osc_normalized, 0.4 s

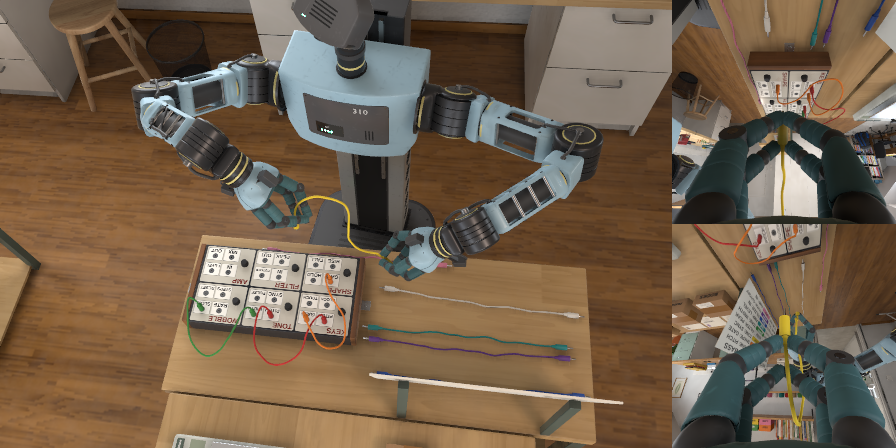R 464 10 404, 5 67 -74, -100 8 0, 1, tips 19 -7 132, 19 10 132, -19 6 130, -19 -6 130. L 436 178 235, 8 -66 -74, 99 12 0, 0, tips 18 5 131, 19 -6 131, -19 -11 130, -19 8 130. Base. Camera 965 296 1383, -45 -19 -87, -26 96 -8

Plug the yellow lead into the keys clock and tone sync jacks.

[0.144, -0.016, 0.282, -0.003, 0.003, 0.026, 1.00, 0.000, 0.000, 0.000, 0.000, 0.000, 0.000, 0.000, 0.000, 0.000, 0.000, 0.000, 0.000, 0.198, -0.444, -0.258, 0.000, 0.000, 0.000, 0.99, 0.000, 0.000, 0.000, 0.000, 0.000, 0.000, 0.000, 0.000, 0.000, 0.000, 0.000, 0.000, 0.000, 0.000, 0.000]
